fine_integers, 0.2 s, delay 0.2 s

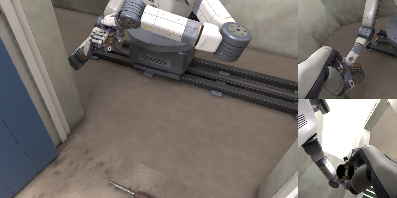R 395 118 331, -72 70 3, 1 -3 100, 21, tips 6 21 123, 16 67 125, 6 45 63, -10 43 56, -22 41 51. L 398 149 361, -1 -34 -94, -8 94 -34, 1, tips 18 -35 105, 18 -59 106, 6 -43 74, -10 -40 65, -22 -39 59. Base. Camera 744 891 746, -42 -61 -67, -82 57 1
39510,11844,33108,7395,-17172,-17833,2074,610,2060,12305,1609,6747,12485,635,4522,6261,-999,4328,5560,-2172,4136,5082,39799,14890,36082,1237,-30668,5379,132,1786,-3472,10513,1842,-5894,10637,621,-4315,7351,-997,-4031,6542,-2161,-3913,5871,0,0,0

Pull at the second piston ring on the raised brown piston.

39510,11847,33130,7396,-17173,-17836,528,1615,6458,10606,2277,2690,10402,637,4441,6318,-1013,4358,5539,-2131,4135,5081,39627,14706,35792,1471,-30708,4250,360,1794,-3296,10617,1843,-6087,10746,608,-4337,7418,-1026,-4007,6634,-2128,-3862,5925,-2,-1,2
